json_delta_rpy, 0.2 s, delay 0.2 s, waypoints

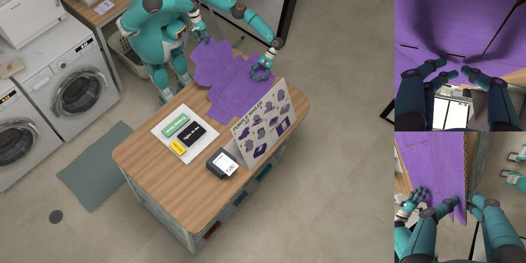R 308 75 1067, 38 5 -92, -90 -19 -38, 1, tips 0 -10 146, 12 8 148, -12 8 148. L 626 196 900, 3 -65 -76, 97 22 -15, 14, tips 0 10 140, 12 -33 146, -12 -10 142. Base. Camera 1353 -907 2575, -37 31 -87, 69 72 -4

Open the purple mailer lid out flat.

{"right": {"position": {"x": 3.0, "y": 1.0, "z": -1.9}, "rotation": {"roll": -0.1, "pitch": 0.3, "yaw": 0.0}, "grip": 0.00, "thumb": {"thumb_x": 0.0, "thumb_y": 21.3, "thumb_z": -12.7}, "index": {"index_x": 0.0, "index_y": -18.5, "index_z": -9.4}, "middle": {"middle_x": 0.0, "middle_y": -16.3, "middle_z": -8.8}}, "left": {"position": {"x": 2.6, "y": 0.2, "z": -2.2}, "grip": 0.22, "thumb": {"thumb_x": 0.0, "thumb_y": 14.4, "thumb_z": 5.3}, "index": {"index_x": 0.0, "index_y": 17.6, "index_z": 0.8}, "middle": {"middle_x": 0.0, "middle_y": -13.0, "middle_z": 3.7}}, "base": {"forward": 0.1, "left": 0.2, "turn_left": 0.0}}
